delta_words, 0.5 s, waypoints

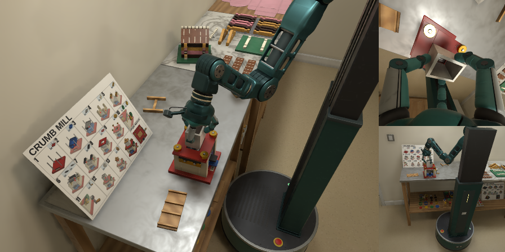R 18 658 665, -6 97 25, 34 -22 91, 56, tips 0 -34 151, 33 19 152, -32 18 152. Base. Camera 1700, 0 69 72, 100 0 0

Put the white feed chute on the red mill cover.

R down 2 tipaway 0 close 15t500505499i484496496m516495496 B500500500
